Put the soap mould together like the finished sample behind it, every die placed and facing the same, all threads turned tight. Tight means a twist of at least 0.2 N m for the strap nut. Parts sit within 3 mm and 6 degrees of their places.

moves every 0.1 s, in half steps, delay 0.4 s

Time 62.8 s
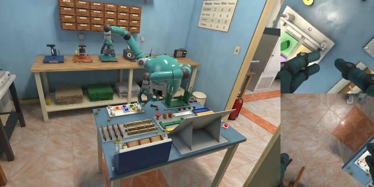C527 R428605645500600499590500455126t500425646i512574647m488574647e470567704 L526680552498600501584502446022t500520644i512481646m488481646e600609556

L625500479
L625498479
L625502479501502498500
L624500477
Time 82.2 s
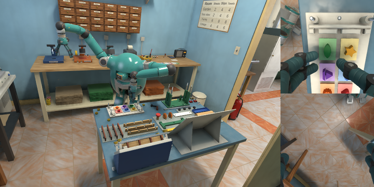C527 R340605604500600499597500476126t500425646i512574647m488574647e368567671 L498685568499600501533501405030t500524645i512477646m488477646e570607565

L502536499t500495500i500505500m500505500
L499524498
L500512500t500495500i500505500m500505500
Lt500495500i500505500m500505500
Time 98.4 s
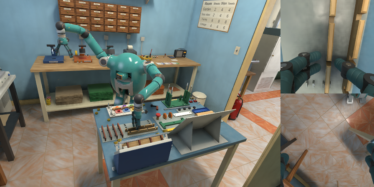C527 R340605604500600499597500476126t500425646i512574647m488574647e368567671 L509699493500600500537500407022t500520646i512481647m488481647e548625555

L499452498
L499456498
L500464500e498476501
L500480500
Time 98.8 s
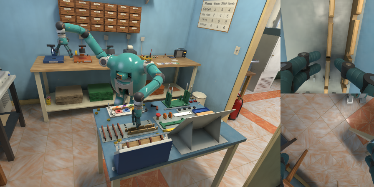C527 R340605604500600499597500476126t500425646i512574647m488574647e368567671 L509693493500600499537499407021t500520646i512481647m488482646e549622555

hold
hold
hold
L503524500
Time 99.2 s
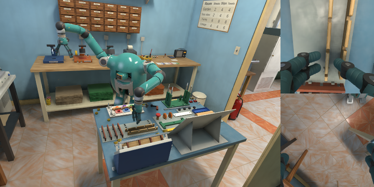C527 R340605604500600499597500476126t500425646i512574647m488574647e368567671 L509685493500600499537499407021t500519646i512481646m488482646e549618555

L503546500
L503554500
L500546500t500495499i500503500m500503500
L500538500t500494499i500504500m500504500
L500528500
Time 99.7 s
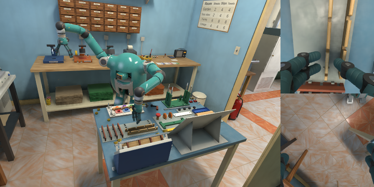C527 R340605604500600499597500476126t500425646i512574647m488574647e368567671 L509689493500600500537500407021t500519646i512481646m488482646e549620555

L500514500t500495500i500504500m500504500
Lt500496500i500504500m500504500
L500500500t500496500i500504500m500504500
Lt500496500i500504500m500504500
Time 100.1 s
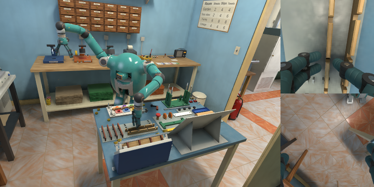C527 R340605604500600499597500476126t500425646i512574647m488574647e368567671 L509698493500600500537500407014t500515645i512484646m488484646e548625555

Lt500496500i500504500m500504500
Lt500501500i500505500m500499500
Lt500496498i500503499m500503499
Lt500488494i500508496m500509496
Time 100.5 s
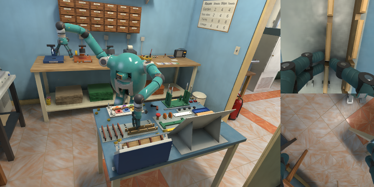C527 R340605604500600499597500476126t500425646i512574647m488574647e368567671 L509699493500600500537500407006t500511645i512487646m488488646e548625555

L500498500t500479489i500513493m500515493
L500482500t500479489i500514493m500515493
L500460500i500515493m500515493
L497434503t500481490
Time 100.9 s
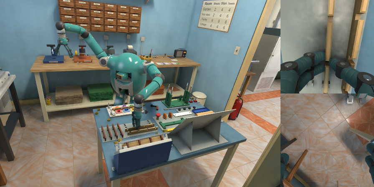C527 R340605604500600499597500476126t500425646i512574647m488574647e368567671 L509699493500600500537500407005t500511646i512490647m488489647e548625555

L492420512501500502500
L474436543
L456462575501500502500
L448482590503500503500
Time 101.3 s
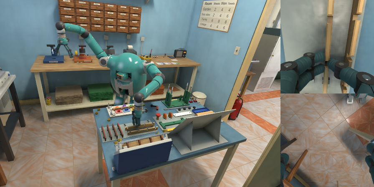C527 R340605604500600499597500476126t500425646i512574647m488574647e368567671 L509695493500600499537499407001t500508645i512490646m488490646e549623555

L445494595
L443500599503500503500e511480506
L443502599503500503500e504482505
L445500598504500505500e496486501
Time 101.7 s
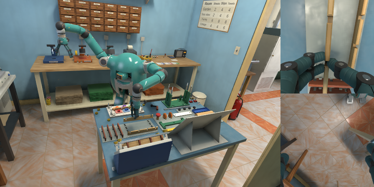C527 R340605604500600499597500476126t500425646i512574647m488574647e368567671 L502681504499600500537500407001t500508645i512490646m488490646e555613558

L446502591
L458518573503500503500
L471534552
L484542527
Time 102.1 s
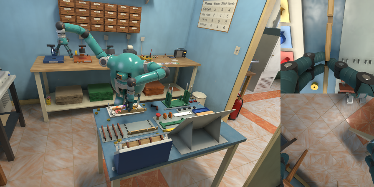C527 R340605604500600499597500476126t500425646i512574647m488574647e368567671 L491681523497600501537501407001t500508645i512490646m488490646e557610559

L494538508
L498522501
hold
L500500500
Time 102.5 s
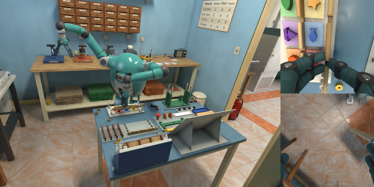C527 R340605604500600499597500476126t500425646i512574647m488574647e368567671 L482686540495600502537503407001t500508645i512490646m488490646e554611558

hold
hold
L502506496504500502500
L503512495507500502500
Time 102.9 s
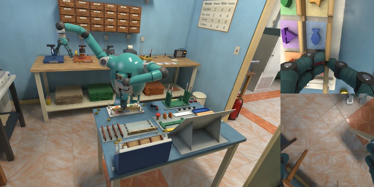C527 R340605604500600499597500476126t500425646i512574647m488574647e368567671 L481690541495600502537504407001t500508645i512490646m488490646e554613557

L503516497506498500500
L500516500503500500500
L500514500
L500512500
L500514500502500496500
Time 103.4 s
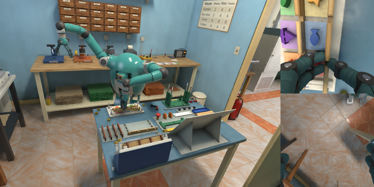C527 R340605604500600499597500476126t500425646i512574647m488574647e368567671 L482692540494600505537507408001t500508645i512490646m488490646e554615557

L499516498503500492500
L499512498
L500504500500500497500
hold
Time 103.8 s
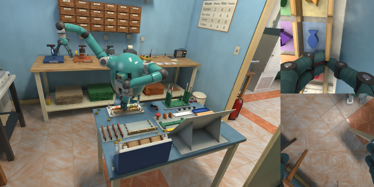C527 R340605604500600499597500476126t500425646i512574647m488574647e368567671 L482695540494600506537508408001t500508645i512490646m488490646e554616557

hold
Lt500486493i500512495m500512495
Lt500495498i500504499m500504499
Lt500501500i500499500m500499500
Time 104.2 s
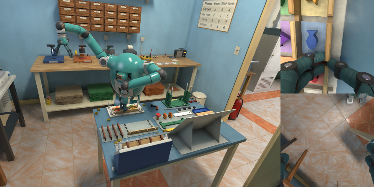C527 R340605604500600499597500476126t500425646i512574647m488574647e368567671 L481696540498600508538508408001t500508644i512490646m488490646e551617556

Lt500502500i500498500m500498500
Lt500503500i500497500m500497500
Lt500503500i500497500m500497500
hold
L500500500t500503500m500499500
L500498500t500503500
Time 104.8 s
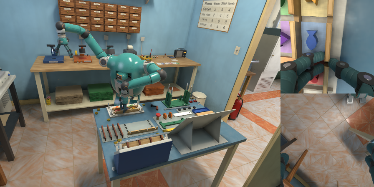C527 R340605604500600499597500476126t500425646i512574647m488574647e368567671 L481697540498600508538508408005t500510645i512488646m488488646e551617556

L500478500m500499500
L502456496t500505500i500496500m500496500
L512446487
L526450472
L543470455497500500500
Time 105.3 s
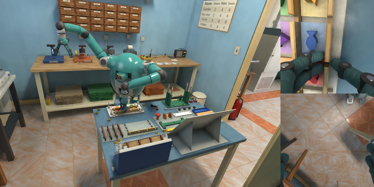C527 R340605604500600499597500476126t500425646i512574647m488574647e368567671 L482696540499600508538508408012t500514645i512486647m488486646e551617556

L555490442
L563498435497500500500
L563500435496502498500e523498509
L561502436
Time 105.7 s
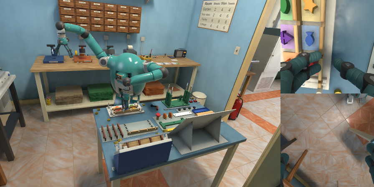C527 R340605604500600499597500476126t500425646i512574647m488574647e368567671 L487685534498600507538507408020t500519645i512482647m488482646e556612558

L561500436497500500500
L563500435497500500500
L563500435496500498500
L561500436496500498500
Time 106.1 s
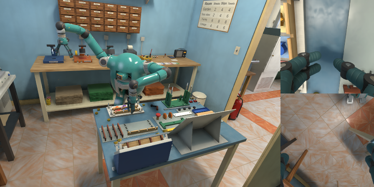C527 R340605604500600499597500476126t500425646i512574647m488574647e368567671 L501685520499600505537505407020t500519645i512482647m488482646e561612560

L561500436496502498500
L560500435496502498500
L560500438496500498500
L551500448
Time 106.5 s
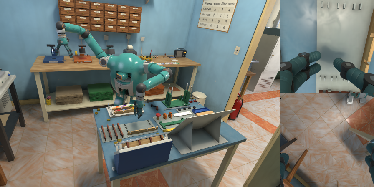C527 R340605604500600499597500476126t500425646i512574647m488574647e368567671 L513685508499600503537503407020t500519645i512482647m488482646e563614560

L537500460
L520500477
hold
hold
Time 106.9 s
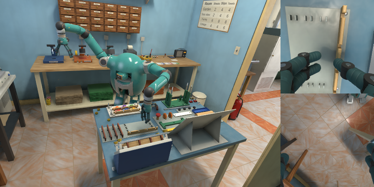C527 R340605604500600499597500476126t500425646i512574647m488574647e368567671 L527685493500600501536501407020t500519645i512482647m488482646e560618559

hold
L500524500497500500500
L501548502
L503554500
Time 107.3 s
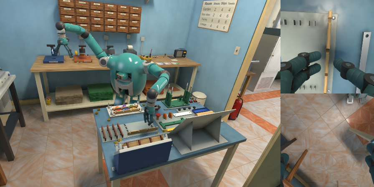C527 R340605604500600499597500476126t500425646i512574647m488574647e368567671 L530685490500600501536501407020t500519645i512482647m488482646e558619558

L500546500t500497500i500504500m500504500
L500536500t500496500i500505500m500505500
L500526500
L500514500t500496501i500505500m500505500
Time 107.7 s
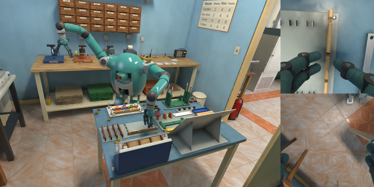C527 R340605604500600499597500476126t500425646i512574647m488574647e368567671 L530692490500600500536500407020t500519645i512482647m488482646e559621558

Lt500496501i500505500m500505500
Lt500496500i500505500m500505500
Lt500495500i500505500m500505500
Li500505500m500505500
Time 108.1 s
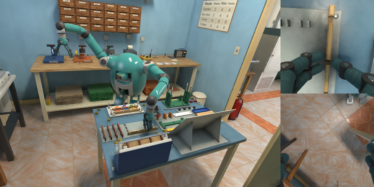C527 R340605604500600499597500476126t500425646i512574647m488574647e368567671 L530699490500600500536500407012t500515645i512486647m488486646e559625557

Lt500496499i500503499m500503499
Lt500488494i500508496m500508496
Lt500481490i500514493m500514493
Lt500484491i500512494m500512494
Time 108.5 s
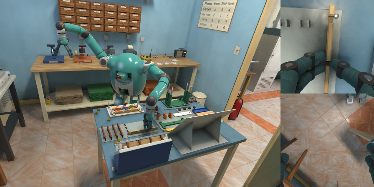C527 R340605604500600499597500476126t500425646i512574647m488574647e368567671 L530699490500600499536500407004t500512646i512491647m488491647e559625557

Lt500496499i500504499m500504499
Lt500503501i500498501m500499501
Lt500504501i500497501m500497501
Lt500505500i500496500m500496500
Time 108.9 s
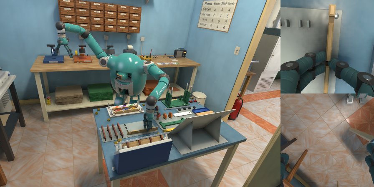C527 R340605604500600499597500476126t500425646i512574647m488574647e368567671 L530699490500600500536500407001t500510645i512492646m488491647e559625557

Lt500505500i500495500m500495500
Lt500507500i500491500m500492500
Lt500505500i500493500m500493500
Lt500503499
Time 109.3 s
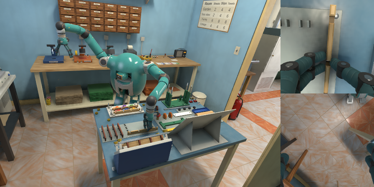C527 R340605604500600499597500476126t500425646i512574647m488574647e368567671 L530699490500600500536500407008t500514646i512489647m488489647e559625557

Lt500500499m500498499
L500498500
L500484500
L499466498
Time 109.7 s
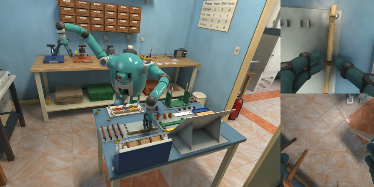C527 R340605604500600499597500476126t500425646i512574647m488574647e368567671 L530699490500600499536500407021t500520646i512482647m488482647e559625557

L499454498
L498450501
L500456500
L500466500
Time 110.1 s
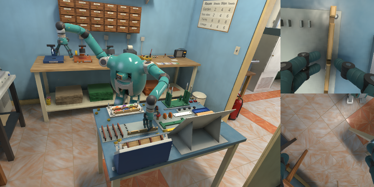C527 R340605604500600499597500476126t500425646i512574647m488574647e368567671 L530695490500600499536500407021t500520645i512481647m488481646e559623558

L500480500
hold
hold
hold
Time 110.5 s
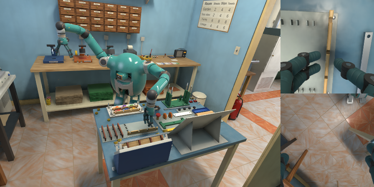C527 R340605604500600499597500476126t500425646i512574647m488574647e368567671 L530686490500600499536500407021t500520645i512481647m488481646e560619558

hold
L502526499502502499500e492506497
L502548499
L502552499500502500500
L500546500t500496500i500506499m500504500
L500538500
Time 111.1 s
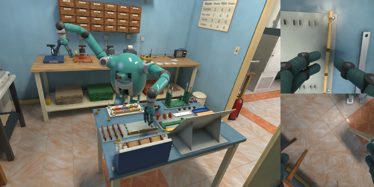C527 R340605604500600499597500476126t500425646i512574647m488574647e368567671 L530685490500600500536500407021t500520645i512481647m488481646e559619558

L500528500t500496500i500506499m500504500
L500514500t500496500i500505500m500505500
Lt500496500i500505500
Lt500496500m500504500
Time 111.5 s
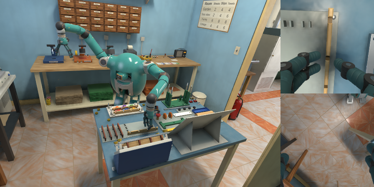C527 R340605604500600499597500476126t500425646i512574647m488574647e368567671 L530695490500600500535500406020t500519645i512482647m488482646e558623557

Lt500496500i500505500m500505500
Lt500496500i500505500
Lt500501500i500500499m500505500
Lt500496498i500503498m500502499
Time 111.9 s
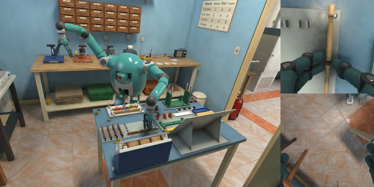C527 R340605604500600499597500476126t500425646i512574647m488574647e368567671 L530699490500600500535500406008t500513645i512489647m488488646e558625557

Lt500488495i500509496m500508497
L500498500t500480490i500515494m500512494
L500480500t500479489i500516493m500515492
L500456500m500516492
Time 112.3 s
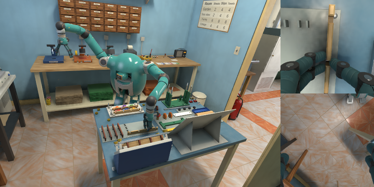C527 R340605604500600499597500476126t500425646i512574647m488574647e368567671 L530699490500600500535500406004t500512646i512491647m488491647e558625557

L498426501i500516493
L495408510
L479416540
L462440572503500500500
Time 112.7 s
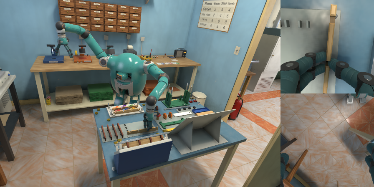C527 R340605604500600499597500476126t500425646i512574647m488574647e368567671 L530697490500600500535500406001t500510645i512492646m488491646e558624557

L452468594504500499500
L444490604
L441500606503498500500e527478519
L442502608504498499500e515476514
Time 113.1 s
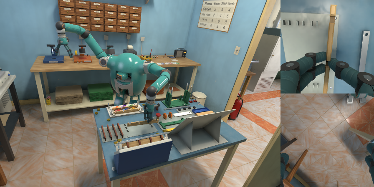C527 R340605604500600499597500476126t500425646i512574647m488574647e368567671 L528680493500600500535500406001t500510645i512492646m488492646e562615560

L442502608e507486508
L441500609e500490503
L442500608504498499500e493490498
L442500608e483488493
